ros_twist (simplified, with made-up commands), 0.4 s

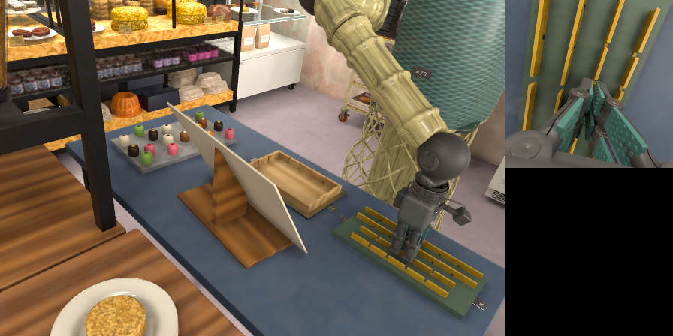R 762 206 35, -1 1 -100, 99 -13 -1, 3. Camera 1456 272 586, -69 -48 -54, -61 78 10

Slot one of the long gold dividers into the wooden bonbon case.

twist: {linear: {x: -0.002, y: -0.008, z: 0.072}, angular: {x: 0.00, y: 0.00, z: 0.00}}
gripper: {position: 0.000}
